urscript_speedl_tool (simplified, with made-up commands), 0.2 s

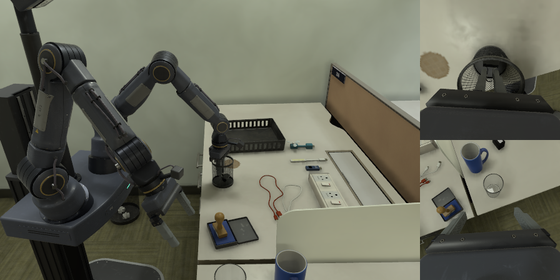R -88 573 643, 48 87 -14, -28 0 -96, 110. L 24 743 1164, -1 100 0, -44 0 -90, 15. Camera 796, -1 45 89, 100 3 0

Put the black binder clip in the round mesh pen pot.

right: speedl(in_tool([0.000, 0.000, 0.000, 0.00, 0.00, 0.00]), a=5)
right: rq_move(0)
left: speedl(in_tool([-0.002, 0.001, 0.042, 0.00, -0.02, 0.00]), a=5)
left: rq_move(185)
